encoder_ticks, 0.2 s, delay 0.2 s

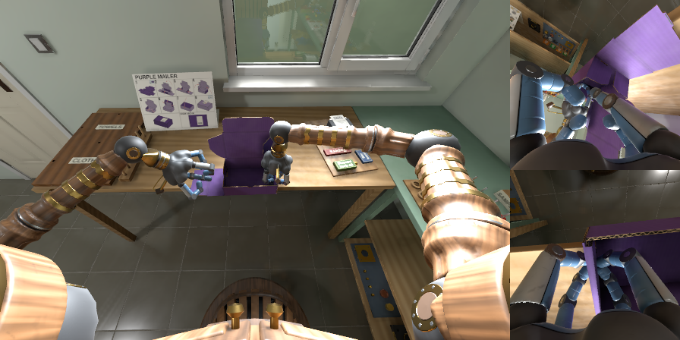R joints 37 78 -103 106 75 -81 31, 617 -91 840, 0 0 -100, 75 66 0, 12, tips 0 -19 171, 13 1 170, 4 12 169, -12 -5 169. L joints 81 64 -96 128 85 -66 -53, 547 188 946, 17 -63 -76, 15 78 -61, 14, tips 0 0 179, 34 0 132, 0 -34 132, -34 0 132. Torso joints 325. Base. Head 0 52. Camera 109 2 1562, 61 0 -79, 0 -100 0
2463,2935,872,3257,2896,1130,2402,12,0,-19,171,13,1,170,4,12,169,-12,-5,169,2971,2772,952,3499,3020,1302,1450,14,0,0,179,34,0,132,0,-34,132,-34,0,132,325,0,0,2048,2047,2639

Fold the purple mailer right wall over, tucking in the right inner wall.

2461,2932,867,3251,2891,1132,2404,0,0,-7,164,-7,0,156,0,-8,156,4,0,157,2919,2727,1048,3273,3246,1246,1099,14,0,0,179,34,0,132,0,-34,132,-34,0,132,324,0,0,2048,2046,2639
